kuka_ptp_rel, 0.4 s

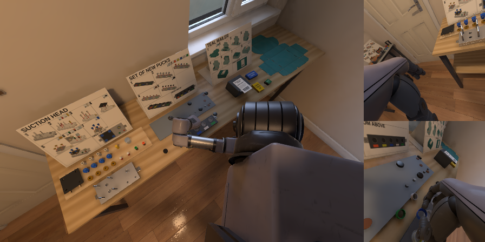R joints -22 12 108 -20 -105 121, 217 -430 52, 1 1 -100, -50 -87 -1, 7, tips 15 30 108, 22 60 109, 5 44 68, -12 41 61, -27 38 55. L joints -29 20 141 8 -74 16, 320 310 187, 0 0 -100, -100 0 0, 96, tips 15 12 123, 26 -105 124, 5 -106 125, -16 -106 122, -40 -102 103. Torso joints 612. Base. Camera 176 -60 865, 11 -43 -89, -97 -25 0

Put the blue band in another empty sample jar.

R: PTP_REL {A1 -8.21, A2 0.46, A3 4.40, A4 -1.03, A5 3.56, A6 3.68}
R: GRIP(3.8)
L: PTP_REL {A1 0.02, A2 0.07, A3 -0.01, A4 0.02, A5 0.01, A6 0.05}
